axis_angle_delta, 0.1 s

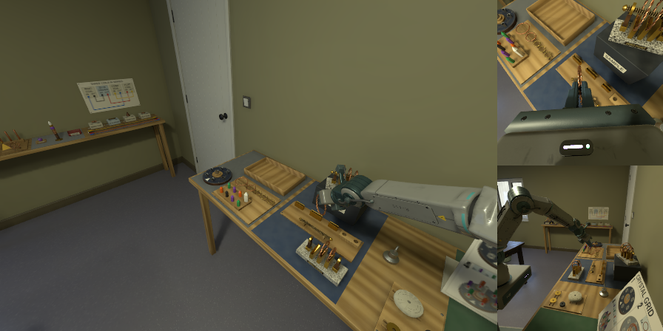R 613 319 221, 49 44 -75, 67 -74 0, 6. Base. Camera -6 205 728, 66 53 -53, 62 -78 0

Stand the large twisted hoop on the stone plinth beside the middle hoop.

position: -2.6 -0.5 0.3; rotation: -0.06 0.08 -0.99 10.1; gripper: 0.0
base: 0.0 0.0 0.0
